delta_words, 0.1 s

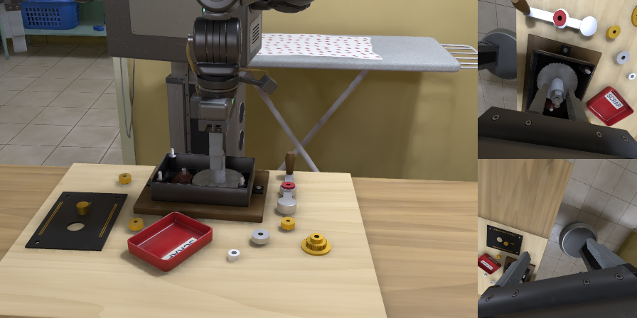R -417 253 1002, 0 100 -1, -48 1 88, 110. L -33 423 849, -1 100 1, -12 0 -99, 35. Base. Camera 1390, 0 45 89, 100 -1 0

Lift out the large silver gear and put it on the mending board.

R right 0 L right 0 close 35 B500500500
